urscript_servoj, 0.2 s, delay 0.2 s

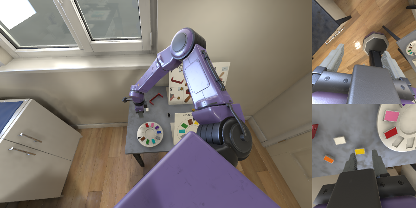R joints 117 29 22 102 104 42 -17, 477 -250 65, 0 0 -100, -78 62 0, 39. L joints 170 -4 -13 99 31 -85 10, 468 310 437, 0 0 -100, 0 -100 0, 94. Torso joints 789. Base. Head -42 54. Camera 105 -49 736, 44 -39 -81, -67 -74 0
servoj([2.0412, 0.5032, 0.3789, 1.7718, 1.8100, 0.7263, -0.3045]) # right
rq_move(149) # right
servoj([2.9604, -0.0693, -0.2283, 1.7354, 0.5412, -1.4784, 0.1779]) # left
rq_move(0) # left
set_torso([0.789])
set_base([0.000, 0.000, 0.0000])
set_head([-0.7314, 0.9424])

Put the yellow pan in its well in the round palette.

servoj([1.9558, 0.4721, 0.3888, 1.6670, 1.8560, 0.7057, -0.2999]) # right
servoj([2.9611, -0.0695, -0.2285, 1.7356, 0.5415, -1.4793, 0.1782]) # left
set_base([0.000, 0.000, 0.0003])
set_head([-0.7303, 0.9424])
